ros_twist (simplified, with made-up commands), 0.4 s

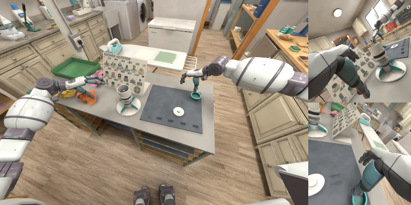R 692 -331 162, 1 0 -100, 86 50 1, 101, tips 21 -3 153, 34 118 155, 9 119 154. L 717 345 175, 23 -55 -80, -31 74 -60, 119, tips 21 14 152, 30 -130 154, 6 -130 154. Base. Head -6 52. Camera 148 -8 701, 61 -7 -79, -11 -99 0

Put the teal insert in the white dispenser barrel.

right_twist: {linear: {x: 0.009, y: -0.207, z: -0.074}, angular: {x: 0.00, y: 0.00, z: 0.00}}
right_gripper: {position: 0.102}
right_thumb: {thumb_x: 0.000, thumb_y: -0.003, thumb_z: 0.000}
right_index: {index_x: 0.000, index_y: 0.000, index_z: 0.000}
right_middle: {middle_x: 0.000, middle_y: 0.000, middle_z: 0.000}
left_twist: {linear: {x: 0.000, y: 0.000, z: 0.000}, angular: {x: 0.00, y: 0.00, z: 0.00}}
left_gripper: {position: 0.119}
left_thumb: {thumb_x: 0.000, thumb_y: 0.000, thumb_z: 0.000}
left_index: {index_x: 0.000, index_y: 0.000, index_z: 0.000}
left_middle: {middle_x: 0.000, middle_y: 0.000, middle_z: 0.000}
cmd_vel: {linear: {x: 0.000, y: 0.000}, angular: {z: 0.000}}
head: {pan: 0.00, tilt: 0.00}
